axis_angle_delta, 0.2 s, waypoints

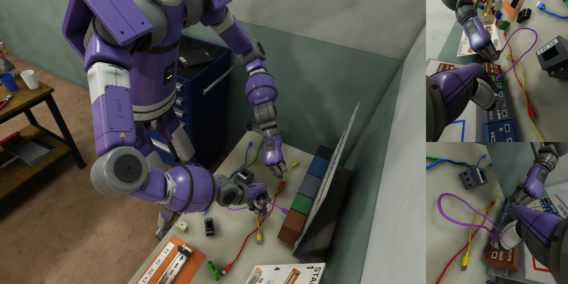R 474 -99 758, 57 2 -82, 1 100 3, 1, tips 15 36 124, 16 59 125, 6 45 63, -11 43 56. L 469 62 782, 56 14 -82, -26 97 -2, 7, tips 15 -31 124, 15 -62 125, 6 -44 73, -10 -40 66. Base. Camera 562 -591 1526, -36 62 -70, 85 52 2

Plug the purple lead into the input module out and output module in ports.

right position: 1.4 2.0 -1.0; rotation: 0.40 -0.89 -0.20 0.1; gripper: 0.0; thumb: 0.1 1.2 -0.4; index: 0.2 -1.2 -0.5; middle: 0.0 0.0 0.0; ring: 0.0 0.0 0.0
left position: -1.0 5.1 0.1; rotation: 0.06 0.00 1.00 9.0; thumb: 0.0 0.0 0.0; index: 0.0 0.0 0.0; middle: 0.0 0.1 0.1; ring: 0.0 0.0 0.0
base: 0.0 0.0 0.0
